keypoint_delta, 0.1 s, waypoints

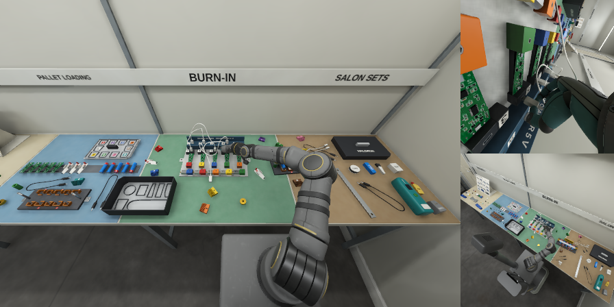R -20 643 629, -2 55 83, -100 5 -5, 3, tips 15 28 91, 15 48 92, 6 38 53. Base. Head 0 48. Camera 699, 0 74 67, 100 0 0

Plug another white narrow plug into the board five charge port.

R497509498504498500513496503t504530476i507474475m500500501 B500500500 E498501
